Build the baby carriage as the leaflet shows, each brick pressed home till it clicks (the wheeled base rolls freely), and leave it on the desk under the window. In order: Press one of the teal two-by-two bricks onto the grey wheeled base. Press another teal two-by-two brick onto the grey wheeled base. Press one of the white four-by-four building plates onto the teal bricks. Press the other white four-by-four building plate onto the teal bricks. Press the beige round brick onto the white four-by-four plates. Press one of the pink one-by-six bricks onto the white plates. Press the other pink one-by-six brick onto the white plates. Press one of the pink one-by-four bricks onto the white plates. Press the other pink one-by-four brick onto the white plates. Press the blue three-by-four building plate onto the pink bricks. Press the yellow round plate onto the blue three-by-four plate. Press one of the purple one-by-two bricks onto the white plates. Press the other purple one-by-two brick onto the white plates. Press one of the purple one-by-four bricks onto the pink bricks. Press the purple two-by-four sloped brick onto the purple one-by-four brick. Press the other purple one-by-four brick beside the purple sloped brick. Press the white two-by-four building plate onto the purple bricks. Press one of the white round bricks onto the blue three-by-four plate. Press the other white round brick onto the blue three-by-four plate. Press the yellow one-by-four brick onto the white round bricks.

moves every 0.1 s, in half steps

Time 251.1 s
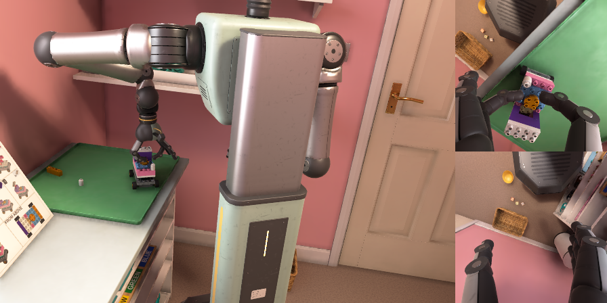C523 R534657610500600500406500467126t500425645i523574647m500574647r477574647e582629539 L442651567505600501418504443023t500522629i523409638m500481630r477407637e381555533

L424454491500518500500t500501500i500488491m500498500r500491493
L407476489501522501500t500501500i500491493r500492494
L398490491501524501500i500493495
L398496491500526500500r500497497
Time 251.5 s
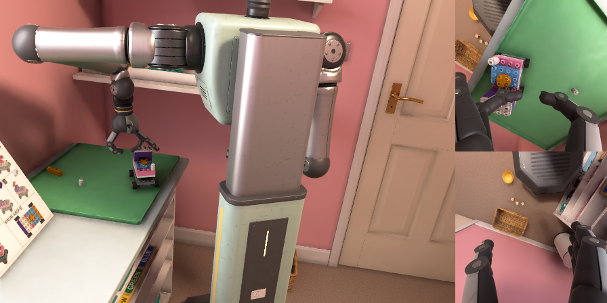C523 R533657610500600501406500467126t500425645i523574647m500574647r477574647e582629539 L421646565505600501410505457025t500522629i523398630m500479630r477399631e377549512

L398498491500526500500
L399500490501526501500
L400512491501526501500i500499499r500496497
L405528490501524501500
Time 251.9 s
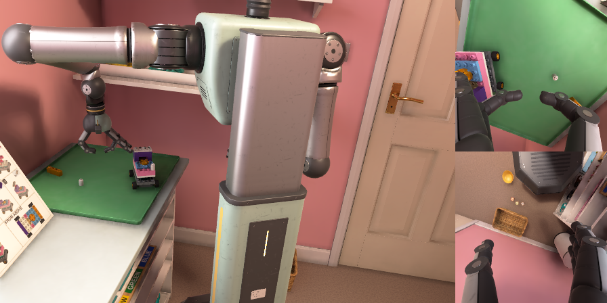C523 R533657610500600501406500467126t500425645i523574647m500574647r477574647e582629539 L398648563506600500403505475025t500522629i523399630m500479630r477399631e378547499

L417550493501520501500r500497497
L429568493501518501500r500499499
L452578497501514501500i500498498
L470578497501508501500e496514531
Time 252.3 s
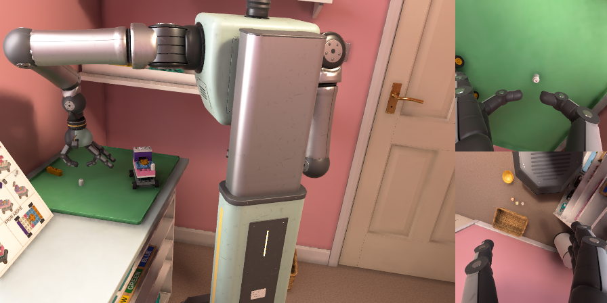C523 R533657610500600501406500467126t500425645i523574647m500574647r477574647e582629539 L384664562506600500401506487026t500523629i523399631m500479630r477397629e378550500

L489562498
L500536500
L504516498
L503504497
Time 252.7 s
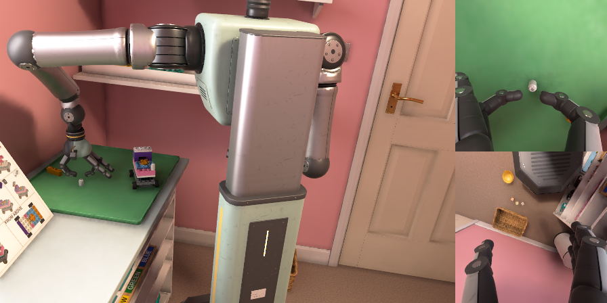C523 R533657610500600501406500467126t500425645i523574647m500574647r477574647e582630539 L383671562505600500401505488026t500523629i523399631m500479630r477397629e378552504

hold
hold
L501506501
L502516504
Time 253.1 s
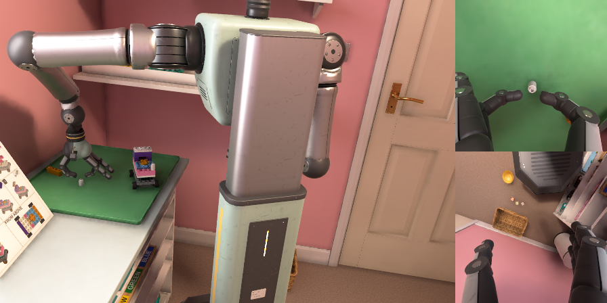C523 R533657610500600501406500467126t500425645i523574647m500574647r477574647e582630539 L383673562505600500401505488026t500523629i523399631m500479630r477397629e378552505

L502522504
L501522499t500498500i500498498m500501500
L501516499t500495500m500505500
L501508499
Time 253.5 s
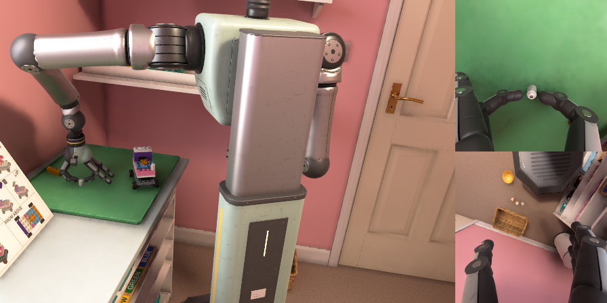C523 R533657610500600501406500467126t500425645i523574647m500574647r477574647e582630539 L383677562505600500401505488021t500520629i523399631m500481630r477397629e378554507

Lm500505500
Lt500497500m500505500
L503498500t500497500m500505500
Lt500497500m500505500
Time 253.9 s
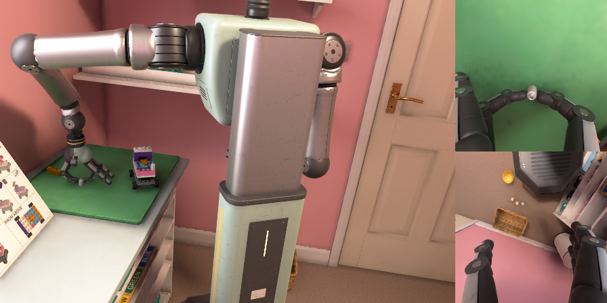C523 R533657610500600501406500467126t500425645i523574647m500574647r477574647e582630539 L383678562505600500401505488013t500517629i523400631m500487631r477397629e378554508

Lt500501500m500501500
L503496500t500495497i500500499m500509495r500503503
L504488498501502501500t500490493i500502502m500518488r500506505
L510474498t500485490i500505504m500523483r500506505
L528452498500504500500i500506505m500521485r500506505
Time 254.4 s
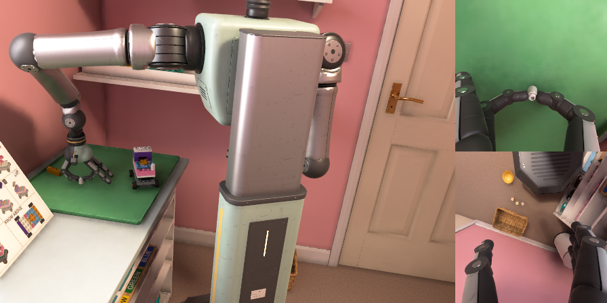C523 R533657610500600501406500467126t500425645i523574647m500574647r477574647e582630539 L384675562505600501401505489010t500516628i523403634m500489629r477402633e378553506

L550434499500506500500t500484491i500506505m500523485r500506505
L565428499500508500500i500506504r500506505
L575428500499510499500r500507505
L578430500499510499500m500524484
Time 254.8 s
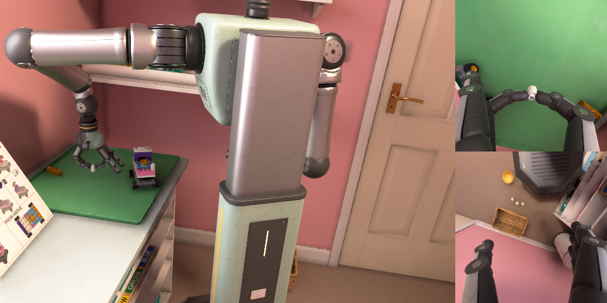C523 R534657610500600501406500467126t500425645i523574647m500574647r477574647e582630539 L397660562505600501400505495010t500515628i523412641m500488630r477408638e378550501

L581434500500510500500
L586442500500512500500i500497498m500524483r500503502
L591454501500512500500
L599474500497512500500e495500563
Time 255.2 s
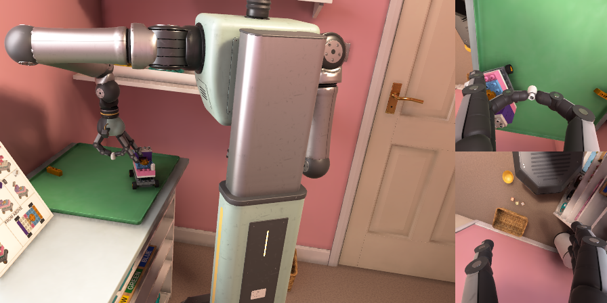C523 R533657610500600501406500467126t500425645i523574647m500574647r477574647e582630539 L415648563505600501400505503010t500515629i523415643m500488630r477412641e377549504

L598496502497512500500e496506577
L585520501500512500500e501512576
L565538499500508500500e503524562
L540536498e505526539
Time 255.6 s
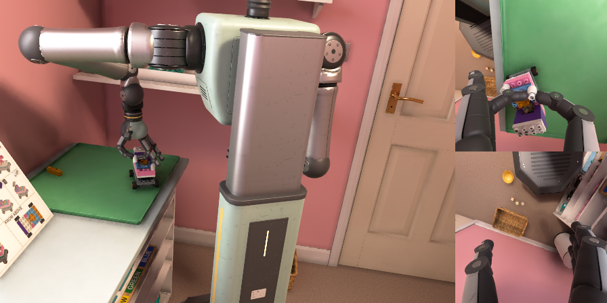C523 R533657610500600501406500467126t500425645i523574647m500574647r477574647e582630539 L433652563504600500401504511010t500515629i523415642m500488630r477413641e378552520

L518526498501502499500e504516514
L506514500501502499500
L501504499
hold
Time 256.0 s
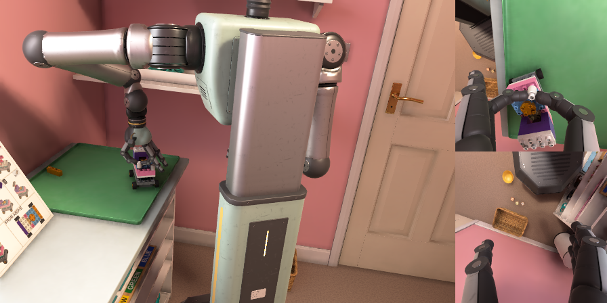C523 R533657610500600501406500467126t500425645i523574647m500574647r477574647e582629539 L435655563505600500401505512010t500515629i523414642m500488630r477413641e378554522

hold
L504502498499500501500
L504504498496500504500
L503504500
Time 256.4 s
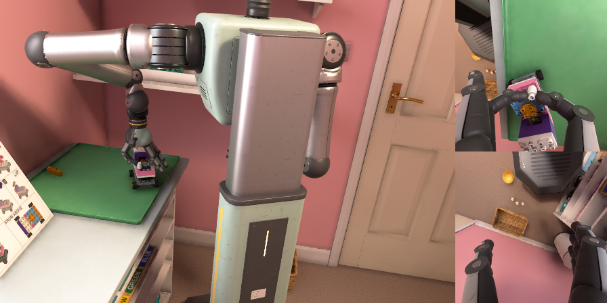C523 R533657610500600501406500467126t500425645i523574647m500574647r477574647e582629539 L435656563504600498401504512010t500515629i523414642m500488630r477413641e379554525

L503504500
hold
L501500499
L500502500
